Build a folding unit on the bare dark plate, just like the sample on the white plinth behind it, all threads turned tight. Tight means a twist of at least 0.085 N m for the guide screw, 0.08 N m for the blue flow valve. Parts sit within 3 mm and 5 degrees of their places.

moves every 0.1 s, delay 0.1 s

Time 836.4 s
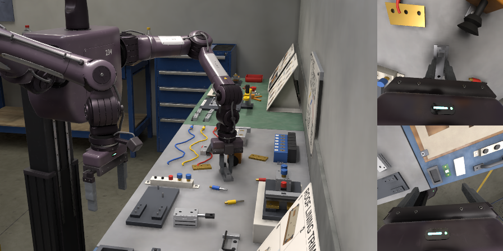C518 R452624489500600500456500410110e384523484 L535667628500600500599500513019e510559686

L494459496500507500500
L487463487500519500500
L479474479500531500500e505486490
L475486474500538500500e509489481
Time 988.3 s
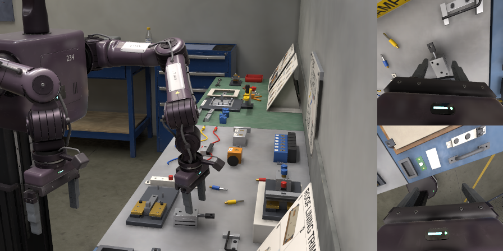C518 R428624466500600501456500410110e360524461 L503656541506599510457512411059e490556601

L485504513491472504500
L489507510493478502500
L493509506496488501500
L497509502498496500500
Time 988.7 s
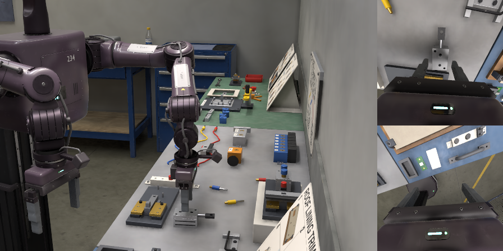C518 R428624466500600500456500410110e360524461 L499659545500600500488500401059e493560612

L499506501
L500501502500500500500
L500499502
hold
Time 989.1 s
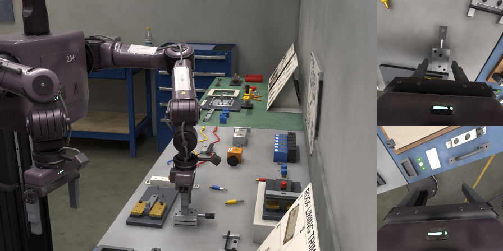C518 R428624466500600500456500410110e360524461 L499661545500600500489500401059e493561613

L499500501
L500504501
L501508501
L501514501
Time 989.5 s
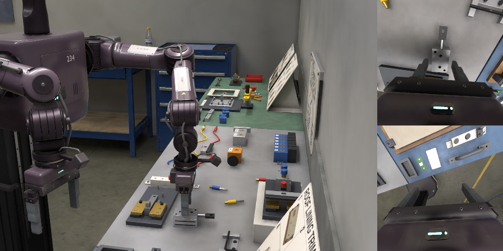C518 R428624466500600500456500410110e360524461 L499662545500600500488500401059e493562612

L500517502
L500514502
L500508502
L499504501
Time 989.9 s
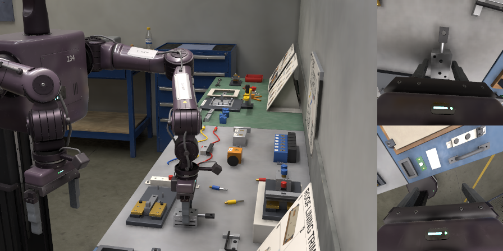C518 R428624466500600500456500410110e360524461 L499669545500600500488500401059e492566611

hold
hold
L499499501500500500460
L499499501500500500460
L500499501500500500460
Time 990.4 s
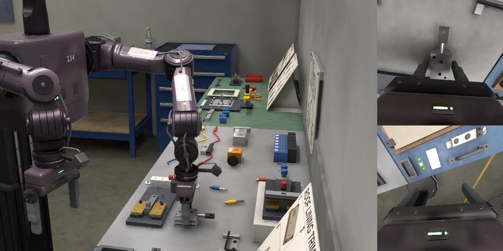C518 R428624466500600500456500410110e360524461 L499669545500600500488500401058e492566611

hold
L500499502500500500460
L499499502499500500490
L499499502500500500490
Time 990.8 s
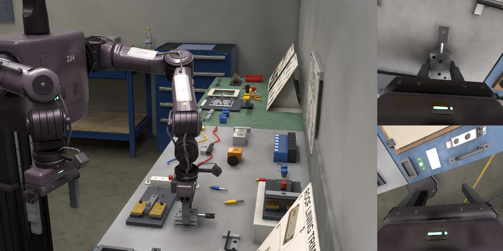C518 R428624466500600500456500410110e360524461 L499669545500600500488500401046e492566611

L499499501500500500490
hold
hold
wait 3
L500492501
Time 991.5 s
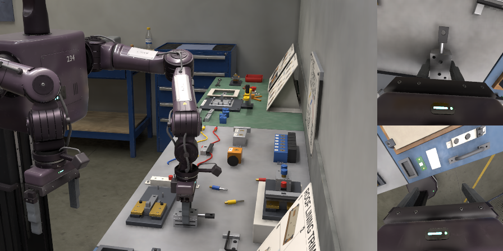C518 R428624466500600500456500410110e360524461 L499669545500600500488500401046e492566611

L500484502
L498471504500502500500
L495461508500507500500
L491464518500519500500e504474519
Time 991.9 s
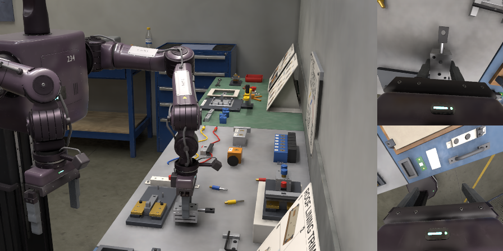C518 R428624466500600500456500410110e360524461 L499660545500600500486500401046e494560615

L485476530500531500500e502477524
L482488536500537500500e502484530
L481495537500539501500e500489528
L481498536500540501500
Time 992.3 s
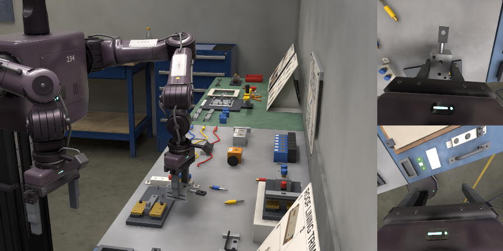C518 R428624466500600500456500410110e360523461 L492651558501600500442500419046e494552628

L481500536500540500500
L481499536500540500500
L480499537501540500500
L481499535500539500500e494492526
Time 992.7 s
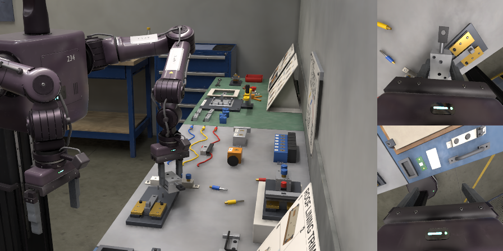C518 R428624466500600500456500410110e360524461 L484652574500600500406500467046e493549641

L482502533500536500500e494494525
L486510527500528500500e495505519
L491517518500519500500e498516514
L495516510501510500500e500518507
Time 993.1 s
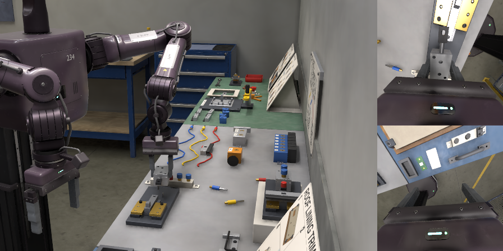C518 R428624466500600500456500410110e360524461 L478655586500600500401500515046e491551650

L499511503e502509498
L499505501
L499500500
hold
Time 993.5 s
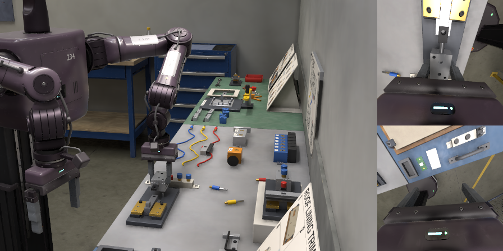C518 R428624466500600500456500410110e360523461 L477659588500600500402500520046e491553650

hold
hold
hold
hold
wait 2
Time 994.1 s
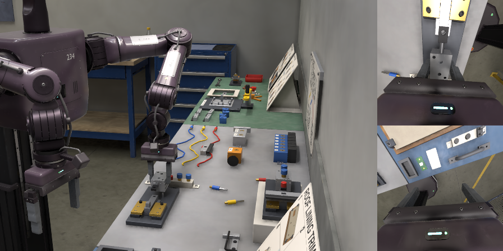C518 R428624466500600500456500410110e360523461 L477660588500600500402500520046e491553650

L499499500
L499500499499501500500
L499501499
L499501501
L499503501
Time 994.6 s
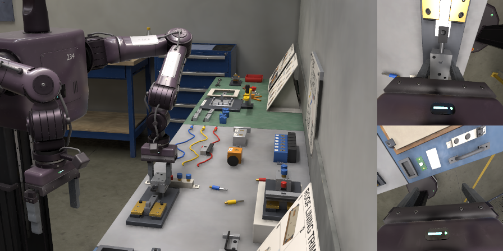C518 R428624466500600500456500410110e360523461 L477660587500600500402500521046e491554650

L499505501
L499506501
L500506501500500500500
L499505501
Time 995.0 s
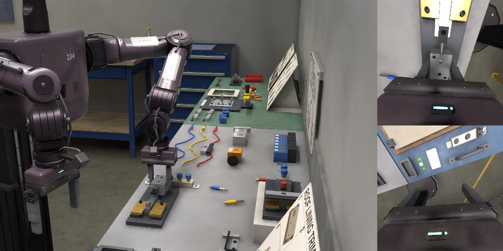C518 R428624466500600500456500410110e360523461 L477663587500600500402500521046e492555649

L499504501
L499503500
L500501500
hold
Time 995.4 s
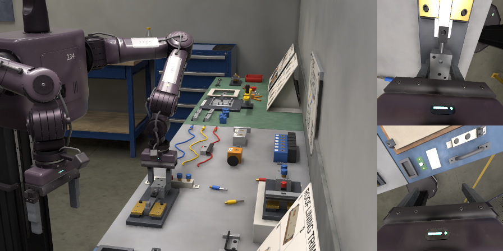C518 R428624466500600500456500410110e360523461 L477665587500600500402500521046e492556648

hold
hold
L499500501500500500510
L499500501500500500508
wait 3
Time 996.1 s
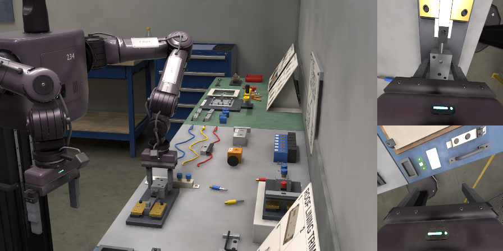C518 R428624466500600500456500410110e360523461 L477665587500600500402500521056e492556648

hold
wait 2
L500493501
L500486502500498500500
L501477507500489500500
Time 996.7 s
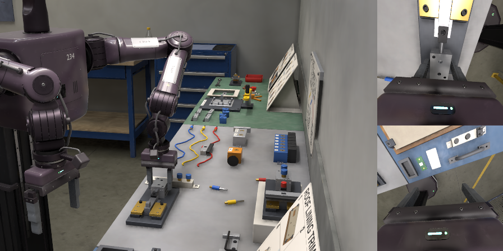C518 R428624466500600500456500410110e360523461 L477663587500600500402500521054e492555649

L503473513500479500500
L505481518500469500500
L506493522500463500474
L506499523500461500500e488503525
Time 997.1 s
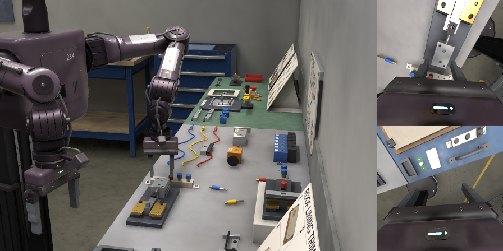C518 R428624466500600500456500410110e360523461 L479655593500600500401500484054e487553660

L507500523500460500500e487502524
L507500522500460500500e487503522
L506499522500460500500e487502520
L506500522500461500500e486504520
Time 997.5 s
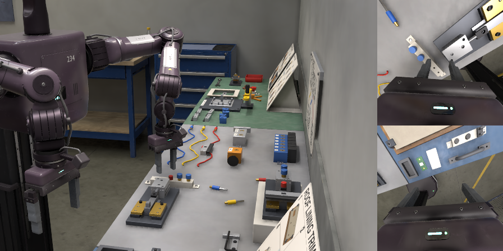C518 R428624466500600500456500410110e360524461 L482655601500600500423500436038e482554669

L505502521500463500500
L504508517500470500500
L503514513500478500500
L502514507500488500500
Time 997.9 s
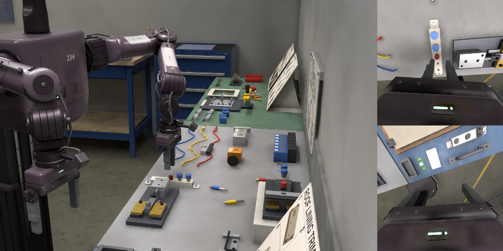C518 R428624466500600500456500410110e360523461 L485657611500600499472499404028e476557678

L500510502
L499506500
hold
hold
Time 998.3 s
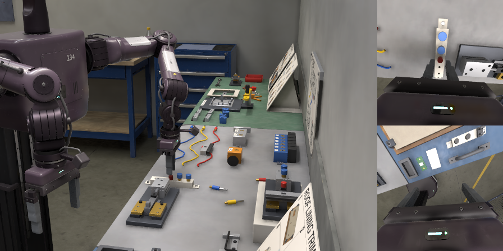C518 R428624466500600500456500410110e360523461 L485661612500600499478499402028e476558677

L499499501500500500500
hold
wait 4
L499502500
L499506500500499500500
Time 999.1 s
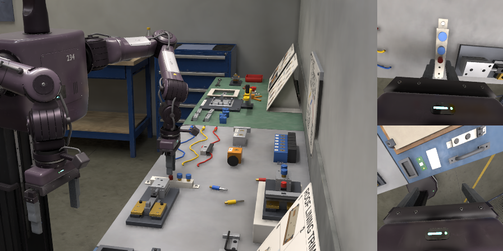C518 R428624466500600500456500410110e360523461 L485661612500600500478500402028e476558677

L499510500
L499512500e503506495
L499509500e502507496
L499505500
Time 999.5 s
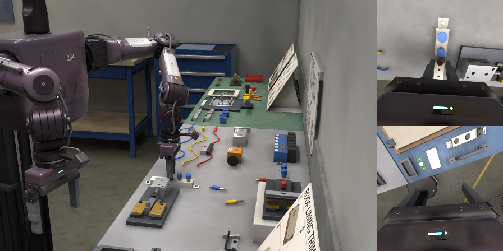C518 R428624466500600500456500410110e360523461 L485666612500600500479500402028e477560676

L499502501
hold
hold
L499500500500500500472
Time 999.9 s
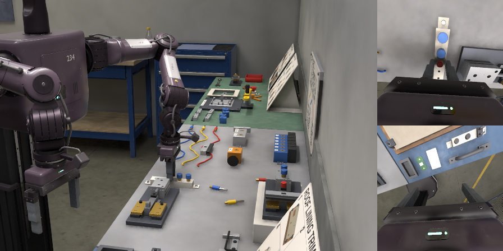C518 R428624466500600500456500410110e360524461 L485667612500600500479500402028e477561676

hold
hold
hold
L499499501
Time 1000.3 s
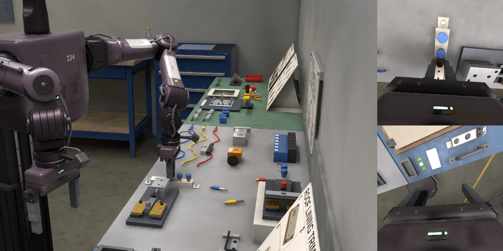C518 R428624466500600500456500410110e360524461 L485667611500600500479500402014e477561676

hold
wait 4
L500500499
hold
hold
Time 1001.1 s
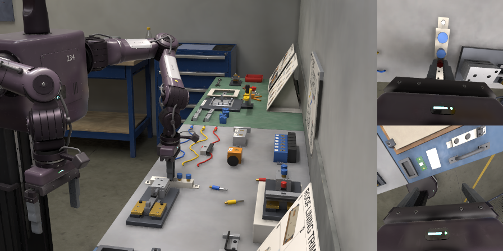C518 R428624466500600500456500410110e360524461 L485667611500600500479500402014e478561675

L499494500
L499488500
L499483500
L499478499
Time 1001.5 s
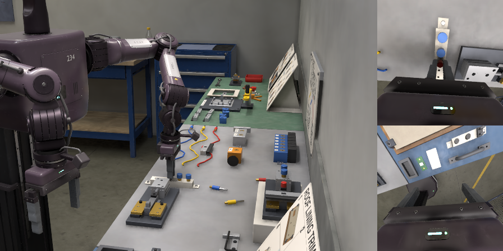C518 R428624466500600500456500410110e360524461 L485664611500600500479500402014e476560677

L498470496
L496464491
L492471475
L488484458
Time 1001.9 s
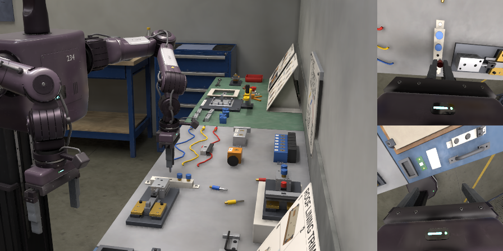C518 R428624466500600500456500410110e360524461 L484650608500600499479499402014e478556675

L485493449e535490444
L485498448e530493441
L485499449e523493439
L484500451e517491440
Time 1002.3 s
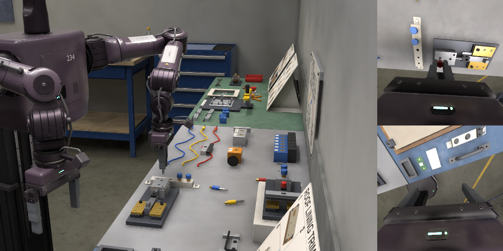C518 R428624466500600500456500410110e360524461 L478648586500600500479500402014e491553650

L487504461500501500500e511495449
L491509471
L495511485499500500500
L498509496
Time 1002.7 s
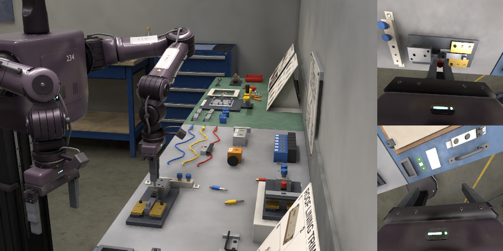C518 R428624466500600500456500410110e360523461 L473650570500600501478501402014e494552634

L500506501
hold
hold
hold
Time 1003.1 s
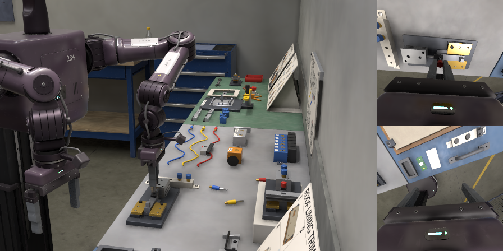C518 R428624466500600500456500410110e360524461 L473653569500600500479500402014e494554633

hold
hold
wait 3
L499500502
L500500503
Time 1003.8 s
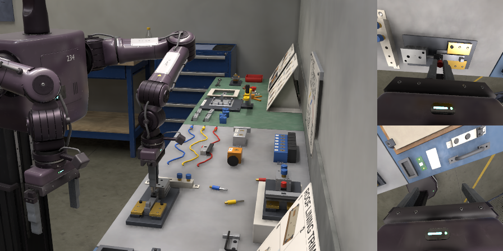C518 R428624466500600500456500410110e360524461 L473653569500600500479500402014e494554633

L500501503
L500502502
L499504501
L499506501
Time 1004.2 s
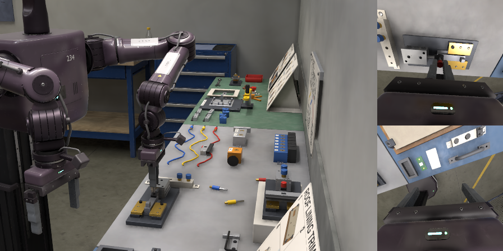C518 R428624466500600500456500410110e360524461 L473654569500600500479500402014e494554633

L500507501
L500507501
L500507502
L499507501
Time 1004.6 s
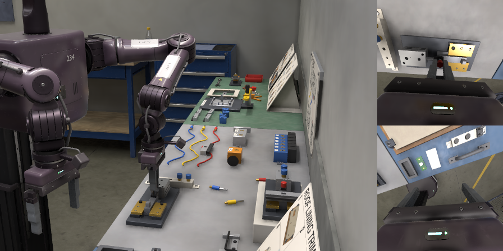C518 R428624466500600500456500410110e360524461 L473657569500600500479500402014e494556633

L499506501
L499505501
L500503501
L500502501
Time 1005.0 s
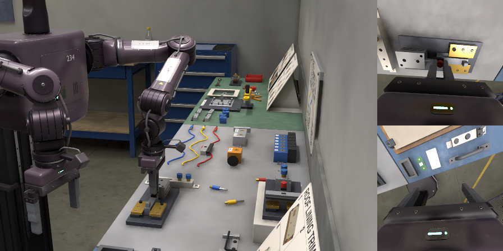C518 R428624466500600500456500410110e360524461 L473660569500600500479500402014e495558632

hold
hold
L499500502500500500510
hold
hold
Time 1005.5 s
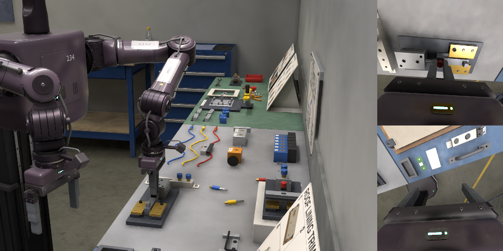C518 R428624466500600500456500410110e360524461 L473660569500600500478500402020e495558632

hold
hold
hold
L500493501
L502487504500500500507
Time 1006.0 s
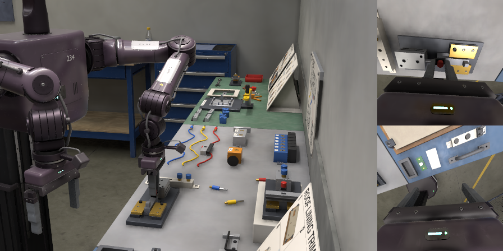C518 R428624466500600500456500410110e360524461 L473659569500600500478500402024e495557632

L509483515
L516482527
L523488536
L528496542e488495544
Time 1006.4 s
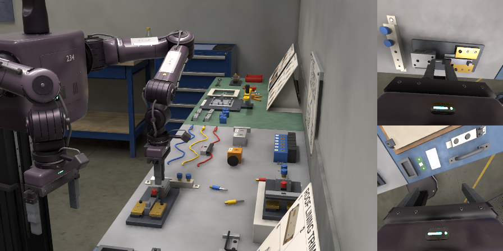C518 R428624466500600500456500410110e360524461 L480653579500600500479500402031e492553646

L529500544e485497545
L529500544e483498541
L528500543
L527502540500499499500
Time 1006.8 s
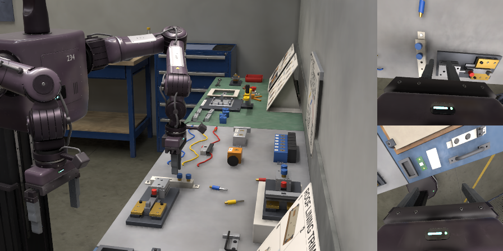C518 R428624466500600500456500410110e360523461 L494653598500600500478500402031e485552665

L520508532
L514514522
L507514511
L502511504
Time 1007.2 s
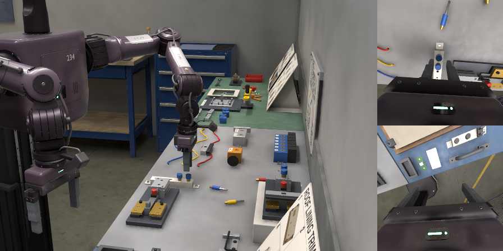C518 R428624466500600500456500410110e360523461 L500658608500600500479500402031e481555672

hold
hold
L499499500500500500500
hold
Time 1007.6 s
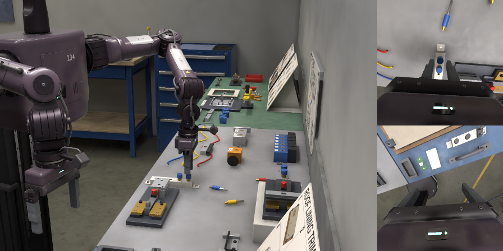C518 R428624466500600500456500410110e360523461 L501659608500600500479500402031e481555671

hold
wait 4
L498502501
L498505501
L499508501
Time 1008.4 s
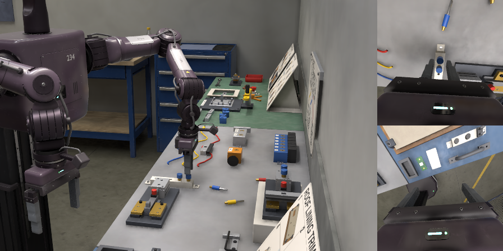C518 R428624466500600500456500410110e360523461 L501660608500600500479500402031e481556671

L500510500
L499508500
L499505500e502506498
Le500506500
